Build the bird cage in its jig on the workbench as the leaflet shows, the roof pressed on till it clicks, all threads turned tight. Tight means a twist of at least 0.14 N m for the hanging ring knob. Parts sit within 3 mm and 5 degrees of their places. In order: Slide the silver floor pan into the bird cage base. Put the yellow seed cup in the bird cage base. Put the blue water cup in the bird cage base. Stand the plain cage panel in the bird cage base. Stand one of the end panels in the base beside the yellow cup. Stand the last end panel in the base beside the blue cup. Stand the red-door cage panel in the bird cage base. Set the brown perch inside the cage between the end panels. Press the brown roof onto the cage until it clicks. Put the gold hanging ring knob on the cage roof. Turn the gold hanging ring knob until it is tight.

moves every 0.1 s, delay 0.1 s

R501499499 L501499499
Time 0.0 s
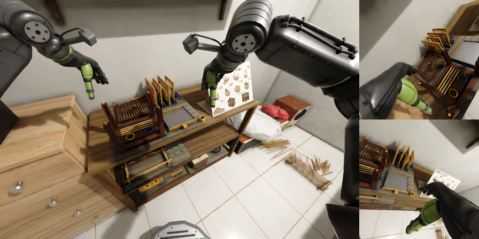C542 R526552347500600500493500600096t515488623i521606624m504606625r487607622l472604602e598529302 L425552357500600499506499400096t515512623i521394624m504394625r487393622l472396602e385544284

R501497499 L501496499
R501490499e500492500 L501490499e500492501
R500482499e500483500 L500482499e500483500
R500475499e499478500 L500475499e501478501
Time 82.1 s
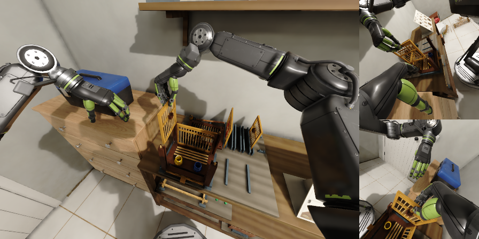C542 R488560345495599484402498519003t516534625i522554626m505553625r487549622l472550609e578530312 L437571336500600499400500493096t515512623i521394624m504394625r487393622l472396602e382559281

R501504499
R502504498
R502505499
R501503499
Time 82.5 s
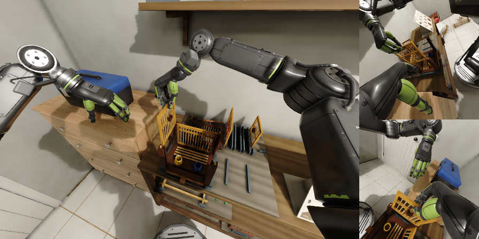C542 R488562345494598484402497520003t516534625i522554626m505553625r487549622l472550609e579532312 L437571336500600499400500493096t515512623i521394624m504394625r487393622l472396602e382559281

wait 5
Rt499513496r501497498
hold
hold
R502513499
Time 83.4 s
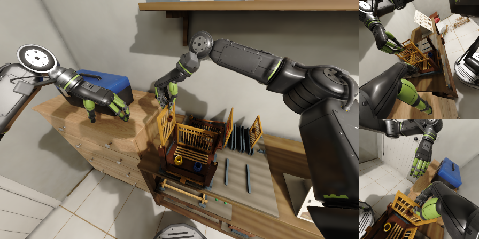C542 R488563346494598484402497520003t516534625i522554626m505553625r488549622l472550609e579532312 L437571336500600499400500493096t515512623i521394624m504394625r487393622l472396602e382559281

R502529499
R501540499
R501545499e503519503
R501547499t500513496r500498499
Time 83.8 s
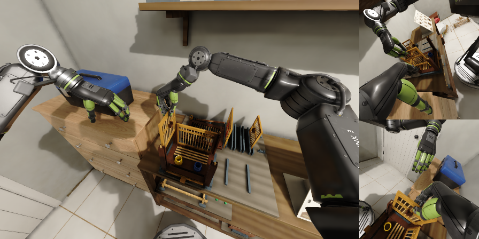C542 R488574346494598484402497520003t516534625i522554626m505553625r488549621l472550609e580538313 L437571336500600499400500493096t515512623i521394624m504394625r487393622l472396602e382559281

R501546499
R501543498
R502536498
R501526499e499513501
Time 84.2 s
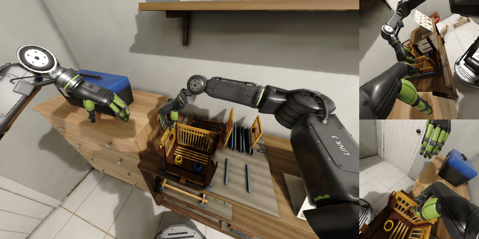C542 R488596346494598484402497520003t516535625i522554626m504553625r487549622l472550609e582549314 L437571336500600499400500493096t515512623i521394624m504394625r487393622l472396602e382559281

R501516499e498507501
R501507499e498504501
Re499501500
hold
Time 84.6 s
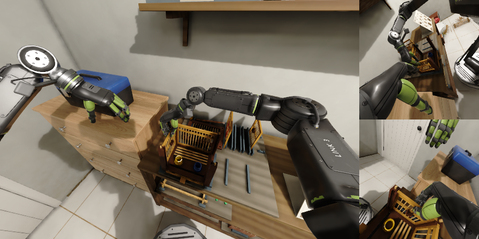C542 R488603346494598484402497520003t516535625i522554626m504553625r487549621l472550609e581552314 L437572336500600499400500493096t515512623i521394624m504394625r487393622l472396602e382559280

hold
Rt500510497i499493498
Rt500503499i500498499m500499500r500499500
Rt500499500i500501500m500501500r500501500l500501500
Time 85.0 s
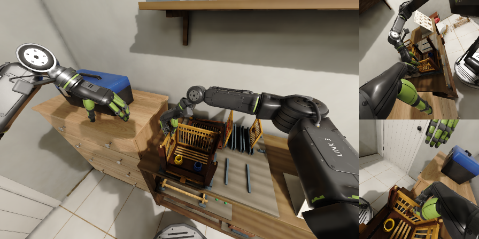C542 R488602346494599484402497520003t516534625i522554626m504553625r487549622l472550609e581550314 L437571336500600500400500493096t515512623i521394624m504394625r487393622l472396602e382559281

Rt500497500i500503500m500504500r500503500l500504500
Rt500495500i500505500m500506500r500504499l500505500
Rt500491499i500516500m500511500r500512500l500516500
Rt499496499i500510499r501509500l500513500
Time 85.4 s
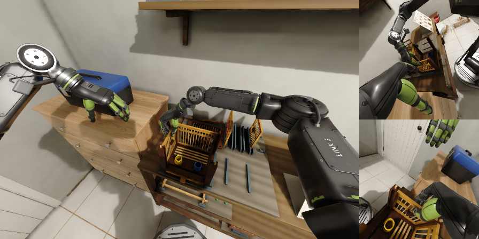C542 R488602346494599484402497520012t516530625i522558626m504557625r487553621l472554609e581550314 L437571336500600499400500493096t515512623i521394624m504394625r487393622l472396602e382559281

Rt499499500i499505499r500510500
Rr500506500l501505500
hold
R501499499t500501500
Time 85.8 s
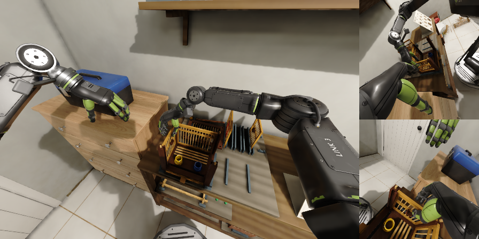C542 R488602346494599484402497520023t515527625i521566625m504565625r487564621l472567609e581550314 L437571336500600499400500493096t515512623i521394624m504394625r487393622l472396602e382559281

hold
hold
R504486499t500498500i500502500m500503500r500502500l500502500
R511474501501500500500
R528478504503500500500i500501500r500502500
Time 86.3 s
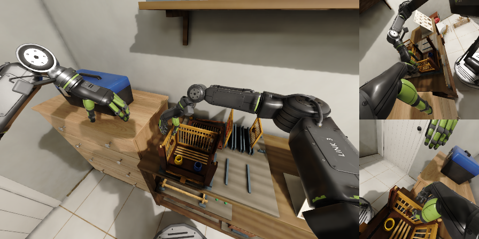C542 R490597346494599485402497520025t515527625i521567625m504567625r487567621l473569609e583548313 L437571336500600499400500493096t515512623i521394624m504394625r487393622l472396602e382559281

R545489507504500499500
R553496508504500499500e532499485
R554497509504500499500e531499483
R553498509504500499500e529501482
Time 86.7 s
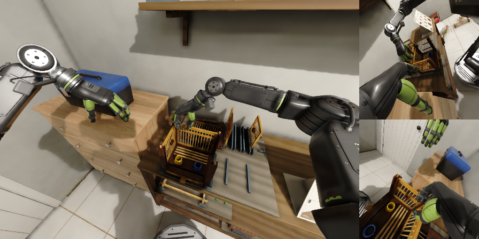C542 R508595350495599490402497520026t515526625i521567625m504568625r487568621l473570609e594548308 L437571336500600500400500493096t515512623i521394624m504394625r487393622l472396602e382559281

R553499509504500498500e528504481
R552498509504500498500e525502481
R553500509504501498500e522503482
R552501508504501499500e521506481
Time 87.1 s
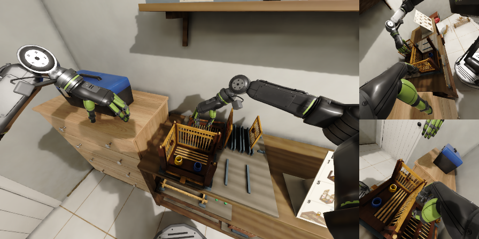C542 R534595355498600497402498520026t515526625i521567625m504568625r487568621l473570609e609549297 L437571336500600499400500493096t515512623i521394624m504394625r487393622l472396602e382559281

R552500509504500499500e518503482
R553502510504500498500e515502484
R552502510504501498500e513502485
R550501509504501498500
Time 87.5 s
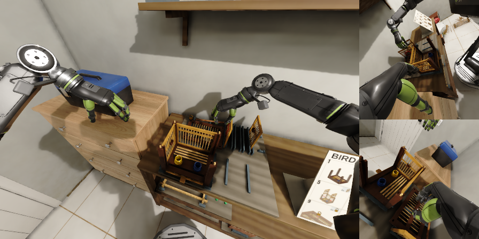C542 R554595359499600503402498521026t515526625i521567625m504568625r487568621l473570609e615550291 L437571336500600500400500493096t515512623i521394624m504394625r487393622l472396602e382559281

R550502509504500498500
R548501509504500499500
R547502508504501499500
R545502507504501498500
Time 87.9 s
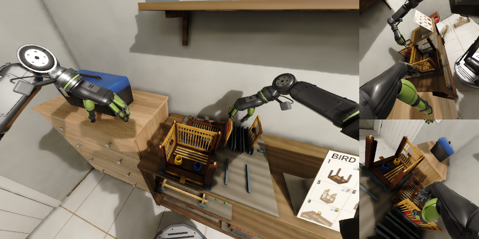C542 R578597364501600509402499522026t515526625i521567625m504568625r487568621l473570609e620552284 L437571336500600499400500493096t515512623i521394624m504394625r487393622l472396602e382559281

R542502507503500498500e502500498
R540501507503500498500e499499501
R538501507504501498500e500500502
R537502506503501499500e497502504
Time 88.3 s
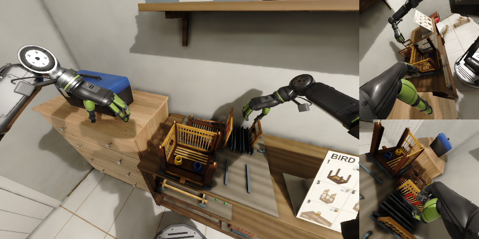C542 R596598367503599514403500522026t515526625i521567625m504568625r487568621l473570609e620553283 L437572336500600499400499493096t515512623i521394624m504394625r487393622l472396602e382559281

R537503506503501499500e496501507
R529508504503500499500
R518512503
R508509501501500499500
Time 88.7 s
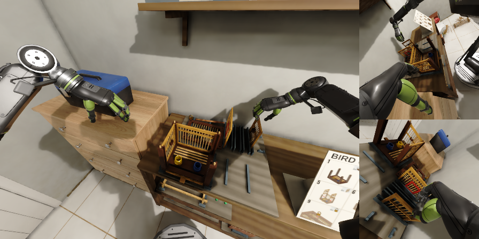C542 R609601369503598518403499523026t515526625i521567625m504568625r487568621l473570609e619553285 L437571336500600500400499493096t515512623i521394624m504394625r487393622l472396602e381559281

hold
hold
R499498498
hold
